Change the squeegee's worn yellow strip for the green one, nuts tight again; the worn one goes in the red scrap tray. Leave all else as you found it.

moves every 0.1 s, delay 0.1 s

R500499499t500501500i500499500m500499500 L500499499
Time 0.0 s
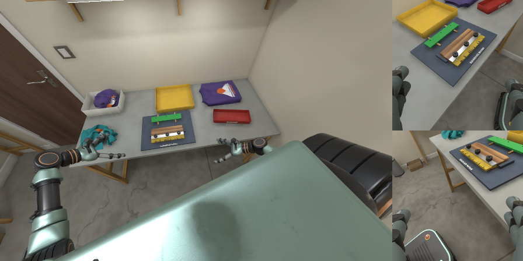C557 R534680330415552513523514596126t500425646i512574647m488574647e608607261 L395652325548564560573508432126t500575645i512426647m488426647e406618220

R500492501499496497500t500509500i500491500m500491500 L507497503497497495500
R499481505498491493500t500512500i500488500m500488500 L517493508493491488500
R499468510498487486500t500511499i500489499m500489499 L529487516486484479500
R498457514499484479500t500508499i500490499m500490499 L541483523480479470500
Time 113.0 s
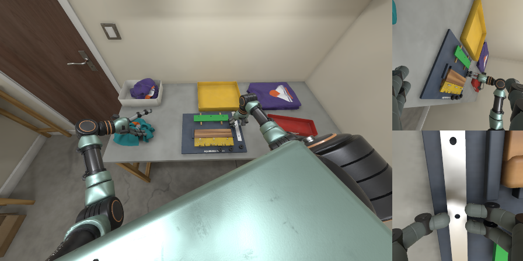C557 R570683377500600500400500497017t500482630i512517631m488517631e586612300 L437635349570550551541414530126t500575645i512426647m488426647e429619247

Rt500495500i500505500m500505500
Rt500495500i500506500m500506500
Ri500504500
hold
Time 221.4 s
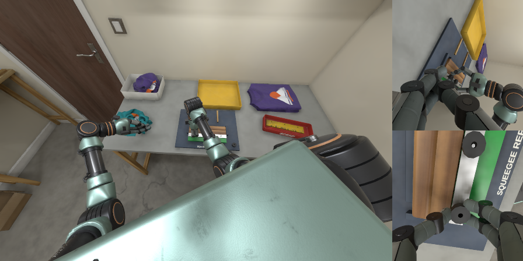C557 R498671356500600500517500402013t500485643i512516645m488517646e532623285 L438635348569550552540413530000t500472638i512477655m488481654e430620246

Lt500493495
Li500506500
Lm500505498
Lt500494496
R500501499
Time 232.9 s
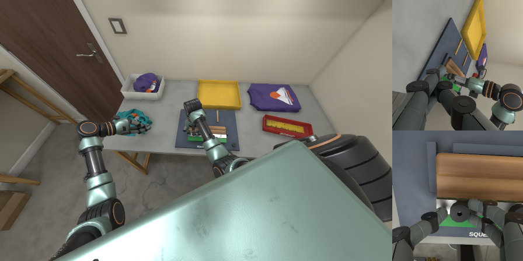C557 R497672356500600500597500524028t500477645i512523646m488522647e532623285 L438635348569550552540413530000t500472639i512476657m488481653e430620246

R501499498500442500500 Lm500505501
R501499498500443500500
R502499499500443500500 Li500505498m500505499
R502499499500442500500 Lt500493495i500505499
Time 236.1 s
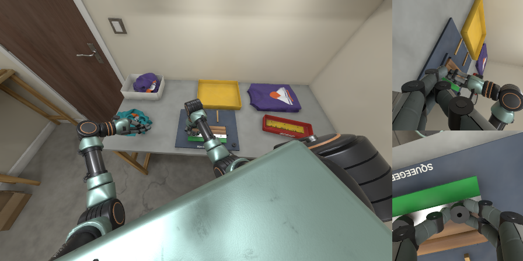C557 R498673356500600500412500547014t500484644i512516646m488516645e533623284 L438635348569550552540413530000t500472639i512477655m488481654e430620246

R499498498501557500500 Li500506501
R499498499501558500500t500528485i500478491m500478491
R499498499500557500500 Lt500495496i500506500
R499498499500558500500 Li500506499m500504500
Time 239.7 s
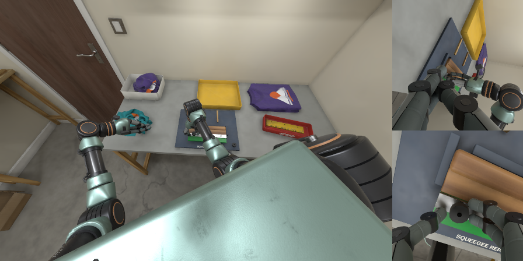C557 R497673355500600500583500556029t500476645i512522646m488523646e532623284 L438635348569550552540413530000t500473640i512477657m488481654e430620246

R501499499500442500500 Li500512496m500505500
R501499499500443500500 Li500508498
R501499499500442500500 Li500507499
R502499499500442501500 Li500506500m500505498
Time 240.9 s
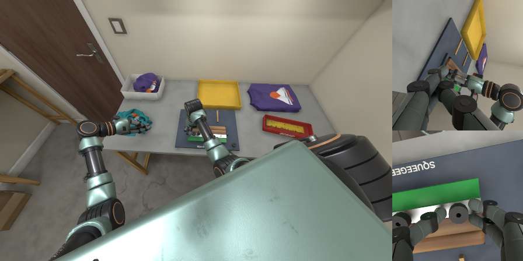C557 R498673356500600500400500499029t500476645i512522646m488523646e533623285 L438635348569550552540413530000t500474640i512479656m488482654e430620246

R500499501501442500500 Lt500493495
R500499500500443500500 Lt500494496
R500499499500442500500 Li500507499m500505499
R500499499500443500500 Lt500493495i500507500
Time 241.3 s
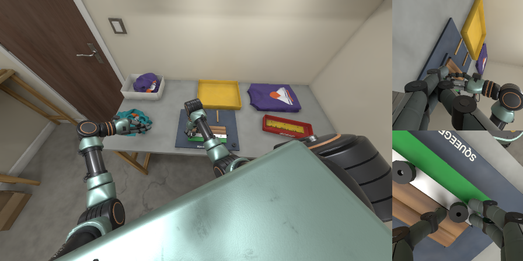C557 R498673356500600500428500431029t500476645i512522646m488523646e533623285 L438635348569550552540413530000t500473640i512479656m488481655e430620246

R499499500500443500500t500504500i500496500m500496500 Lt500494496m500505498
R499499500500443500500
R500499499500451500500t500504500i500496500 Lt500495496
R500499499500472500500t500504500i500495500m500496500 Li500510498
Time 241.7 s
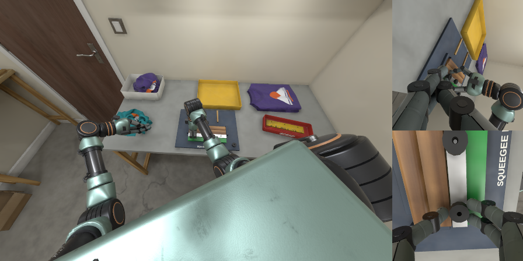C557 R498673356500600500503500400023t500480645i512520646m488520646e532623285 L438635348569550552540413530000t500473640i512478657m488482654e430620246

Rt500501500i500499500m500499500 Li500508498
Rt500513495i500490496m500490497 Lt500493495i500510497m500504500
R501499499500509500500t500526486i500479490m500480491 Li500507498
R501499499500531500500t500534479i500472486m500472487 Li500507499m500504500
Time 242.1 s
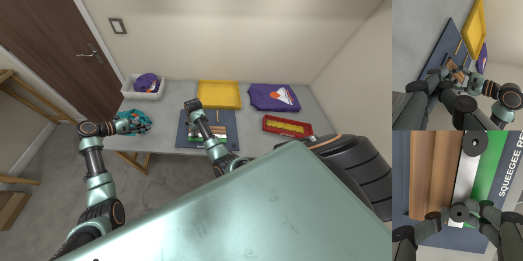C557 R498673356500600500513500401016t500483644i512517646m488517646e532623285 L438635348569550552540413530000t500473640i512479655m488482654e430620246

R501499499500549500500m500474487
R501498498501557500500t500533480i500472487m500474487 Li500507500
R501498498501558500500 Lt500494495m500505499
R501498498500557500500
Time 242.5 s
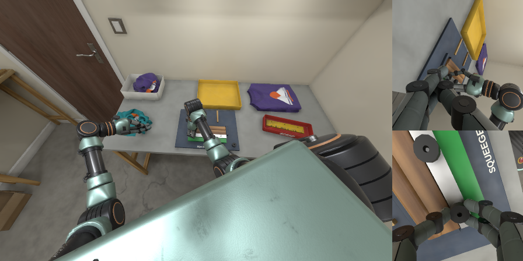C557 R498673356500600500447500415014t500484644i512516645m488516645e533623285 L438635348569550552540413530000t500473640i512478656m488481655e430620246

R501498498500557500500 Lt500493495
R500498498500557500500 Lt500494495i500510498m500504498
R500498498500558500500 Li500508498m500504499
R500498498500558500500 Lt500493496
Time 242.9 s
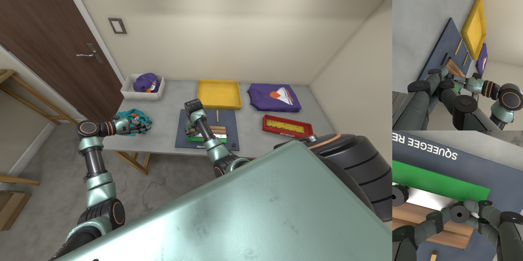C557 R498673356500600500400500493014t500484644i512516645m488516645e533623284 L438635348569550552540413530000t500474640i512479656m488482654e430620246

R499498498501558500500 Li500507498m500504500
R499498498501557500500 Lm500504501
R499498499500557500500 Lm500505500
R499498499500558500500 Lt500496496m500505499
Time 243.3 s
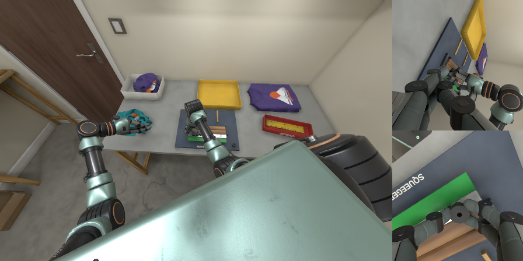C557 R498673355500600500430500571014t500484644i512516645m488516645e533623284 L438635348569550552540413530000t500474640i512479655m488481655e430620246

R499498499500557500500 Lt500495496i500506500
R498498499500557500500 Lt500494495
R498498499500558500500 Li500507500m500504498
R499498500500557500500 Lt500493495
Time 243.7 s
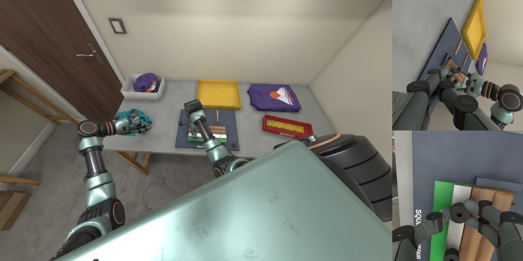C557 R498673355500600500496500600014t500484644i512516645m488516645e532623284 L438635348569550552540413530000t500474640i512478656m488482655e430620246

R499498500500559500500 Lt500493496m500504499
R499498500500558500500 Li500509498m500504500
R499499500500557500500 Lt500493495
R499499500500558500500 Lt500495496
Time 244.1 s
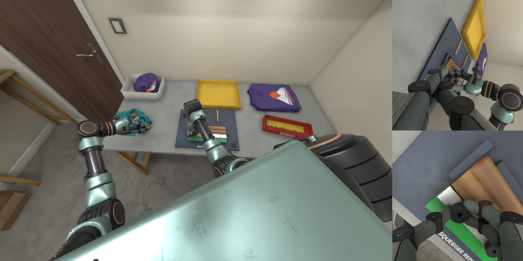C557 R497673356500600500573500568014t500484644i512516645m488516645e532623284 L438635348569550552540413530000t500474640i512479656m488482654e430620246

R500498500500558500500 Li500507498
R500498500500558500500
R500498499500558500500 Lt500494495m500504499
R501499499500558500500t500524488i500480491m500481492 Li500506499
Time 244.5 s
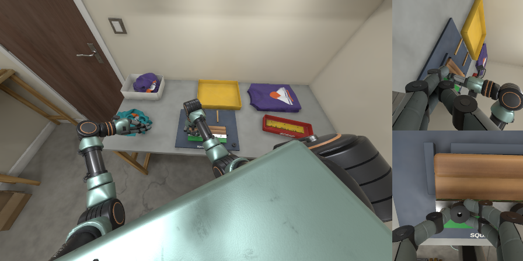C557 R497673356500600500599500489014t500485644i512516645m488516645e532623285 L438635348569550552540413530000t500474640i512480656m488482655e430620246

R501499499500557500500t500507497i500494498m500494498 Li500506500m500504498
R501498500500554500500t500499500i500501500m500501500
R501499499500534500500t500498500i500502500m500502500 Lt500493496i500507500m500504499
R501499499501512500500t500498500i500503500m500503500 Li500511498
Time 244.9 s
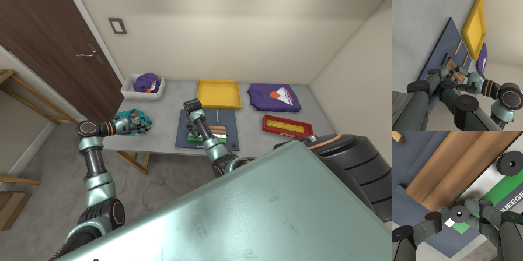C557 R497673356500600499560499420019t500482644i512518646m488518646e532623285 L438635348569550552540413530000t500474640i512478657m488483654e430620246

Lt500493495i500508499m500504500
Lt500495496i500509498m500504501
R500499499500496500500 Li500510497m500504500
R500499499500476500500 Li500507498
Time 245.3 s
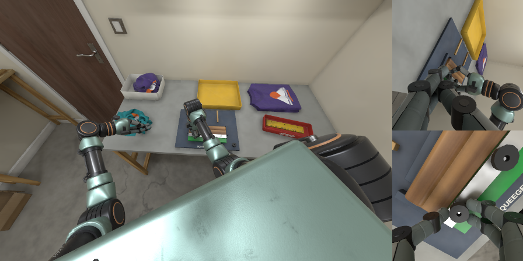C557 R497673356500600500560500420022t500480644i512520646m488520646e532623285 L438635348569550552540413530000t500474641i512480656m488482655e431620246

R500499499500455500500 Lt500493494i500506498
R500499498500445500500 Lt500493495i500506499
R500499498500442500500 Lm500504498
R500499498500442500500 Li500506500
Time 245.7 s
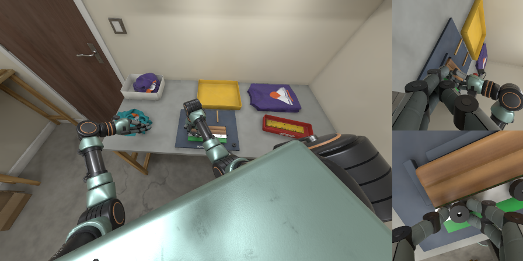C557 R497673356500600500599500483022t500480644i512520646m488520646e532623284 L438635348569550552540413530000t500474640i512479656m488482655e430620246

R500499498500443500500t500499500i500501500
R501499498500442500500
R501499499500442500500 Lt500494495i500511497m500504500
R501499499500443500500m500501500
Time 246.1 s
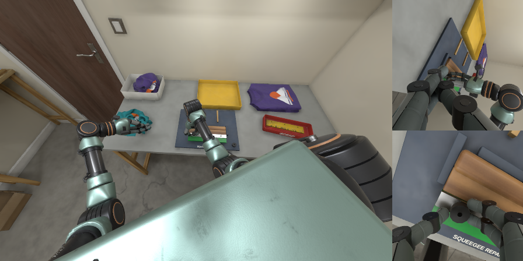C557 R497673356500600500578500563024t500480644i512521646m488520646e532623284 L438635348569550552540413530000t500474640i512479656m488482654e430620246

R501499499500442500500t500499500 Lt500493495i500507498m500504501
R502499498500442500500i500501500 Lt500493496
R502499499500443500500t500498501m500501501
R502499499500443500500t500498501m500502501 Lt500494495i500506500m500505499
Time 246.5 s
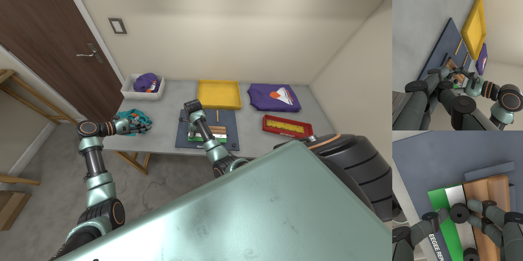C557 R498673355500600500503500600025t500479644i512522646m488521646e532623284 L438635348569550552540413530000t500473640i512480655m488481656e430620246

R501499500500444500500t500498501i500501501 Lt500496497i500506499
R501499500500442500500 Lt500495496i500506499m500505498
R501499500500443500500t500499500 Lt500493495i500506500
R501499500500442500500 Lt500493494i500506500
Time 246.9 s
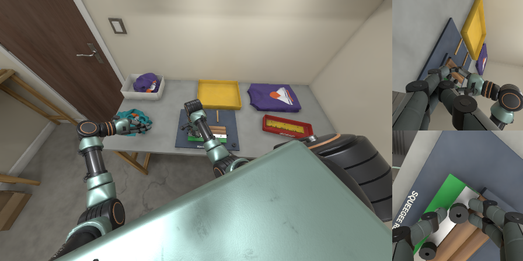C557 R498673356500600500435500576028t500477645i512523647m488522647e533623284 L438635348569550552540413530000t500474640i512480656m488482655e430620246

R501499500500442500500t500499500 Lt500493495
R501499500500442500500 Lt500493494i500510498m500504499
R501499500500442500500 Lt500493495i500509498
R501499500500443500500 Li500509497
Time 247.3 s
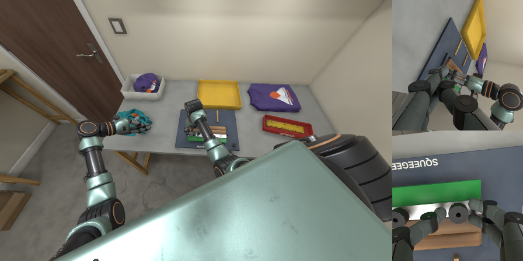C557 R498673356500600500400500501029t500476645i512523647m488522647e533623285 L438635348569550552540413530000t500474640i512479656m488482654e430620246

R500499500500442500500 Li500506498m500504500
R500499500501443500500 Li500506498
R500499500501443500500 Li500506499
R500499499500444500500t500502500i500497500m500498500
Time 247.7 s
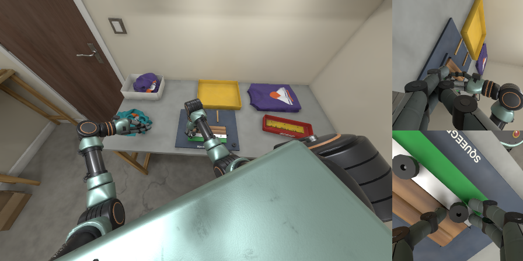C557 R498673356500600500442500418029t500476645i512523647m488522647e533623285 L438635348569550552540413530000t500474640i512480655m488481655e430620246

R499499499500443500500t500504500i500494500m500495500 Li500506500m500505499
R499499499500444500500t500504500
R500499499500459500500t500504500i500495500m500495500 Li500507500m500505498
R500499499500483500500t500503500i500498499m500499500
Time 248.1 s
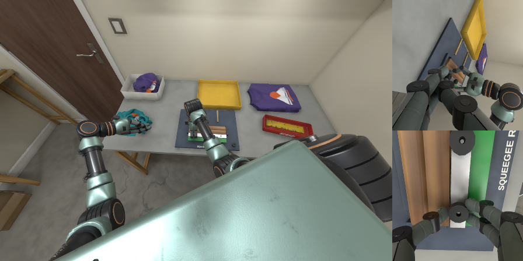C557 R498673356500600500510500401021t500479645i512518647m488518647e533623285 L438635348569550552540413530000t500474640i512479656m488482655e430620246

Rt500516494i500486495m500488496 Li500510498
Rt500528485i500476489m500478490 Li500509498
R501499500500517500500t500532481i500472486m500475487 Li500509497m500504500
R502499500500540500500t500529484i500475488m500478490 Li500506498
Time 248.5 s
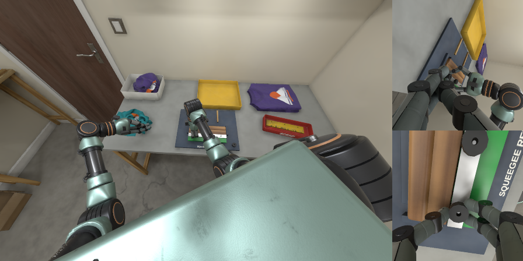C557 R497673356500600499508499400015t500483644i512517646m488515645e533623285 L438635348569550552540413530000t500474640i512480656m488482654e431620246

R502498499501554500500t500524489i500477491m500482493 Lm500504500
R502498498501558500500t500521491i500480492m500485494
R501498498500557500500
R501498499500556500500t500521490m500485494 Li500506500
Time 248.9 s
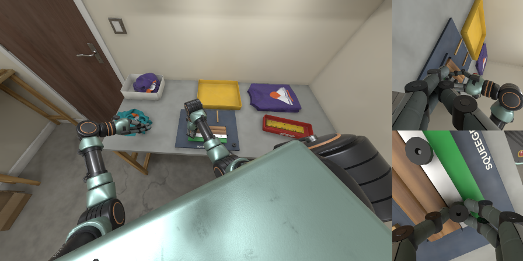C557 R498673356500600500441500419016t500482645i512516646m488515646e533623285 L438635348569550552540413530000t500474640i512480655m488482655e431620246

R501498498500558500500t500520491i500482493m500486495 Lm500505499
R501498498500557500500
R500498498500558500500t500519492i500483493m500487495 Lm500505498
R500498497500558500500t500521490i500481492m500485494
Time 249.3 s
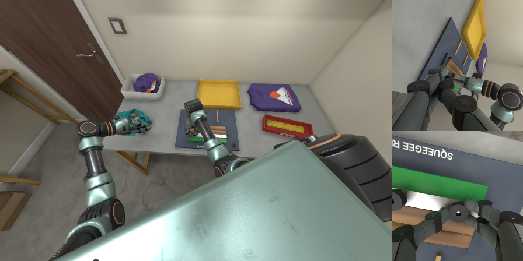C557 R498673356500600500400500492016t500482645i512516646m488515646e533623284 L438635348569550552540413530000t500474640i512479656m488482655e430620246

R500498497500557500500t500519492i500483493m500488495 Lm500504498
R499498497500556500500t500520491i500482493m500487495 Li500510497m500504499
R499498497500557500500t500523490i500480492m500484494 Li500507498m500504500
R498498498500557500500t500525488i500478491m500483493
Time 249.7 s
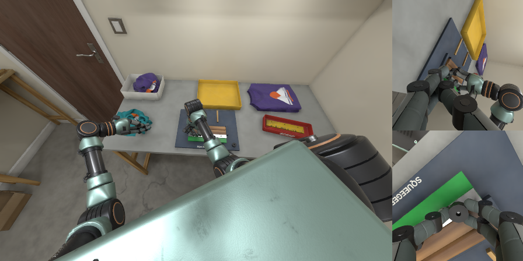C557 R498673355500600500436500577016t500482645i512516646m488515646e533623284 L438635348569550552540413530000t500474640i512480655m488482654e430620246

R498498498500557500500t500524488 Li500506498m500504500
R498498498501558500500t500523489i500479491
R498498499501558500500t500522489m500484493
R498498499500558501500t500522490i500480492m500485494 Li500506499
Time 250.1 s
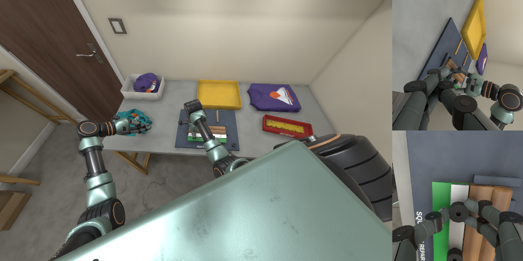C557 R498673355501600500516500599016t500482645i512516647m488515646e532623284 L438635348569550552540413530000t500473640i512480655m488482655e430620246

R498498500500558501500 Li500506500
R498498500500559500500 Lm500505499
R498498500500558500500t500521490 Li500506500m500505498
R498498500501557500500 Lt500493495
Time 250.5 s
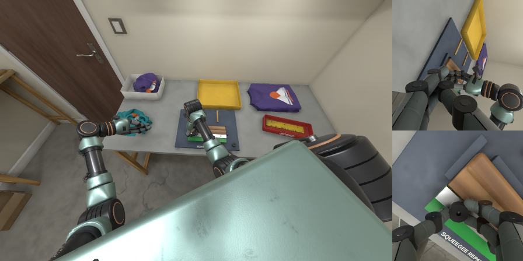C557 R498673355500600499584500554016t500482645i512517647m488515646e532623284 L438635348569550552540413530000t500474640i512479656m488482654e430620246

R498498501501558500500 Lt500494495
R499498501500557501500 Lt500493495m500504499
R500498500500558501500t500520491i500482493 Lt500494496i500507498m500504500
R500498499500557500500t500518492i500486494
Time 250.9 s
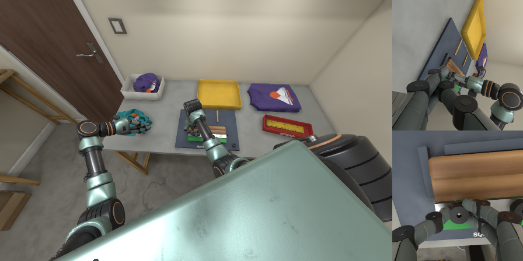C557 R497673356500600500598500482014t500483644i512514646m488517647e532623285 L438635348569550552540413530000t500474640i512479656m488482654e430620246

R500498498500559500500 Lt500493495m500504500
R500498498500548500500t500517493i500489495 Lt500495496i500506498
R499498497500526500500
Ri500492497m500480492
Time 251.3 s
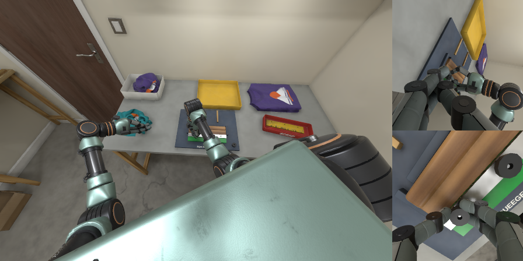C557 R498673356501600500561500421013t500484644i512510645m488519647e532623285 L438635348569550552540413530000t500473640i512480655m488482655e430620246

Rt500515494i500494498 Lt500493495
Rt500514494i500495498m500481493 Lt500494496i500505500m500504499
Rt500508497i500497499m500489497 Lt500493495m500504498
Rt500501500i500500499m500499500 Li500506500
Rt500499500i500501500m500501500 Lt500494495
R497499497t500498500i500502500m500502500
Rt500496499i500504499m500503499 Lm500504500
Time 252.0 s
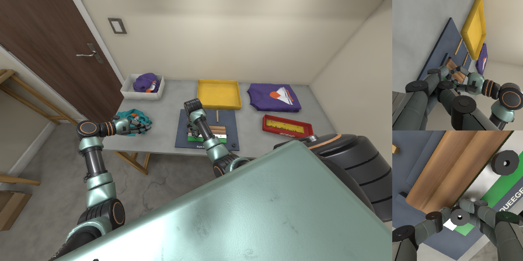C557 R498673357501600500559500419016t500483645i512511646m488521648e532623285 L438635348569550552540413530000t500473640i512479656m488482653e430620246

Rt500492500i500512500m500506499 Lt500494496i500507498
Ri500516500m500507499 Lm500504501
Rt500495501i500516501m500503500 Li500506498
Rt500497501 Lt500493495
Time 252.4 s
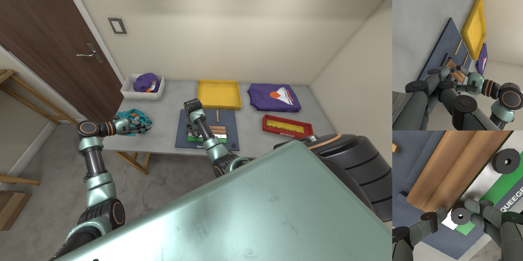C557 R497673356500600500559500419032t500476645i512523646m488527647e532623285 L438635348569550552540413530000t500474640i512480655m488482655e430620246

Ri500501501m500499500 Lt500494495i500506499m500505499
R502495499m500499500 Li500506500
R503485499i500497500 Lt500493495m500505498
R507481497500490500500 Lt500493495i500506500
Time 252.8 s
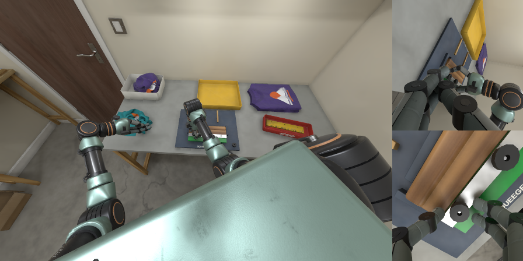C557 R498672356500600500559500419036t500474645i512527647m488527647e532623285 L438635348569550552540413530000t500474640i512480656m488482655e430620246

R515486495500471500500
R522493493500455500500
R527498493500448500500
R528500493500446500500 Li500507498m500504500
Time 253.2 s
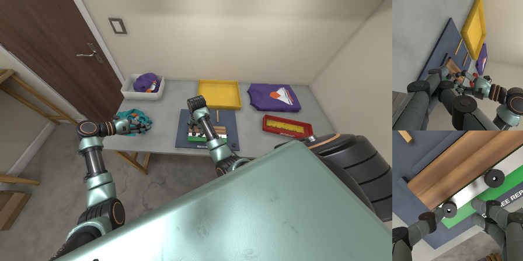C557 R503667355500600500585500447036t500474645i512526647m488526647e536624284 L438635348570550552540413530000t500474640i512479656m488482654e431620246

R527500492500447500500
R527500492500447500500 Li500506498
R528500492500446500500 Li500506498
R527500492499446500500
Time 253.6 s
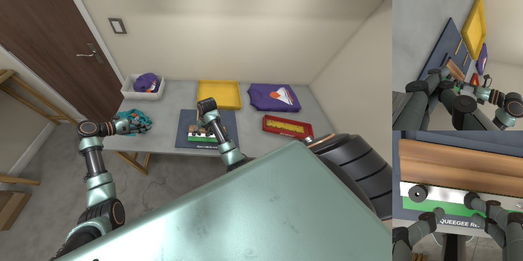C557 R515667352500600500597500523036t500473645i512526647m488526647e548627281 L438635348569550552540413530000t500474640i512480655m488482655e430620246

R527501492499446500500 Li500506499m500505498
R528501492500446500500 Li500505500
R528500492500446500500 Lm500504498
R527500492500447500500 Li500506500
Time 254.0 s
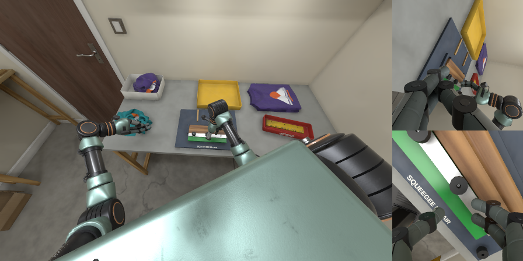C557 R528668348500600500541500591035t500473645i512526646m488526647e566626279 L438635348569550552540413530000t500473640i512480655m488482654e430620246

R526500492500447500500
R527500492500446500500 Lm500504500
R527500493500447500500
R528500492500447500500 Li500507498m500504501
